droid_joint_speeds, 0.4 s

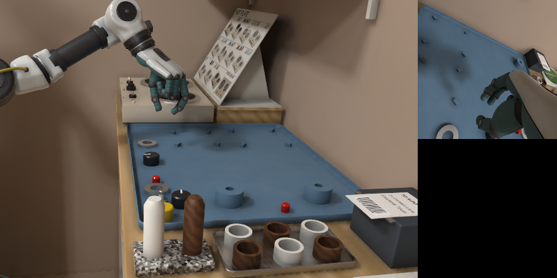R joints 21 26 98 1 -92 43, 499 -444 112, -1 1 -100, 70 -72 -1, 25, tips 15 27 124, 24 67 126, 6 67 125, -10 40 66, -21 39 59. Torso joints 423. Base. Camera 31 -1315 369, 53 78 -32, 84 -54 6

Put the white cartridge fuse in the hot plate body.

[-0.24, 0.49, -0.08, 0.22, -0.04, 0.75, 0.73, 0.000, 0.000, 0.000, 0.000, 0.000, 0.000, 0.000, 0.000, 0.000, 0.000, 0.000, 0.000, 0.000, 0.000, 0.000, 0.000, 0.000, 0.000, 0.000]
